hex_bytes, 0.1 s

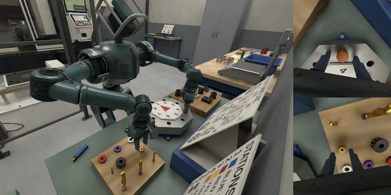R -4 478 397, 0 100 0, -71 0 -70, 36. L 251 451 646, 0 100 1, -27 1 -96, 60. Base. Camera 1350, 2 51 86, 100 -4 0

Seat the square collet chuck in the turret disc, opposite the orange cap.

800800800800800800AB580E7D27907F880A7D6757800800800
